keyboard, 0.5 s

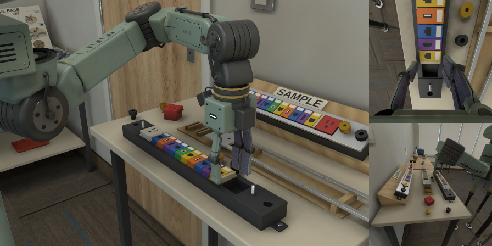R 78 380 643, 0 100 0, 80 0 61, 54. Base. Camera 438, -1 40 92, 100 2 0

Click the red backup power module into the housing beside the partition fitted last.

> a11 r25 w37 e6
